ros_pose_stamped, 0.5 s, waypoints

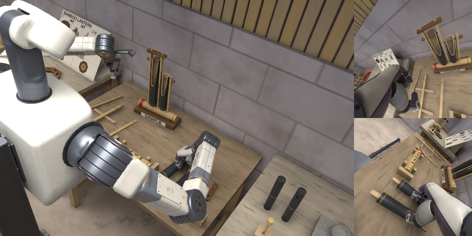R 538 -181 89, -1 -15 -99, 5 99 -15, 38, tips 16 23 124, 21 75 125, 4 77 125, -12 80 122, -28 82 109. L 562 264 354, 0 0 -100, -82 -57 0, 16, tips 17 -25 107, 17 -68 108, 7 -44 74, -10 -40 66, -21 -39 59. Base. Camera -249 -607 1133, 64 41 -65, 61 -79 10
right_pose: {position: {x: 0.5383, y: -0.1809, z: 0.0886}, orientation: {x: -0.024, y: -0.997, z: 0.076, w: 0.002}}
right_gripper: {position: 0.0378}
right_thumb: {thumb_x: 0.0158, thumb_y: 0.0234, thumb_z: 0.1235}
right_index: {index_x: 0.0209, index_y: 0.0750, index_z: 0.1250}
right_middle: {middle_x: 0.0041, middle_y: 0.0773, middle_z: 0.1247}
right_ring: {ring_x: -0.0124, ring_y: 0.0801, ring_z: 0.1217}
right_little: {little_x: -0.0276, little_y: 0.0823, little_z: 0.1090}
left_pose: {position: {x: 0.5621, y: 0.2641, z: 0.3542}, orientation: {x: 0.887, y: -0.461, z: 0.000, w: 0.002}}
left_gripper: {position: 0.0162}
left_thumb: {thumb_x: 0.0165, thumb_y: -0.0249, thumb_z: 0.1066}
left_index: {index_x: 0.0171, index_y: -0.0682, index_z: 0.1077}
left_middle: {middle_x: 0.0066, middle_y: -0.0440, middle_z: 0.0743}
left_ring: {ring_x: -0.0101, ring_y: -0.0401, ring_z: 0.0661}
left_little: {little_x: -0.0211, little_y: -0.0386, little_z: 0.0595}
base: {forward: 0.0000, left: 0.0000, turn_left: 0.000}

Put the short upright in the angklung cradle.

right_pose: {position: {x: 0.5383, y: -0.1810, z: 0.0887}, orientation: {x: -0.024, y: -0.997, z: 0.079, w: 0.000}}
right_gripper: {position: 0.0505}
right_thumb: {thumb_x: 0.0152, thumb_y: 0.0135, thumb_z: 0.1245}
right_index: {index_x: 0.0210, index_y: 0.0803, index_z: 0.1258}
right_middle: {middle_x: 0.0040, middle_y: 0.0796, middle_z: 0.1254}
right_ring: {ring_x: -0.0124, ring_y: 0.0805, ring_z: 0.1218}
right_little: {little_x: -0.0274, little_y: 0.0830, little_z: 0.1096}
left_pose: {position: {x: 0.5632, y: 0.2673, z: 0.2275}, orientation: {x: 0.960, y: -0.281, z: 0.001, w: 0.001}}
left_gripper: {position: 0.0092}
left_thumb: {thumb_x: 0.0175, thumb_y: -0.0263, thumb_z: 0.1064}
left_index: {index_x: 0.0173, index_y: -0.0676, index_z: 0.1076}
left_middle: {middle_x: 0.0066, middle_y: -0.0439, middle_z: 0.0735}
left_ring: {ring_x: -0.0101, ring_y: -0.0401, ring_z: 0.0653}
left_little: {little_x: -0.0211, little_y: -0.0396, little_z: 0.0593}
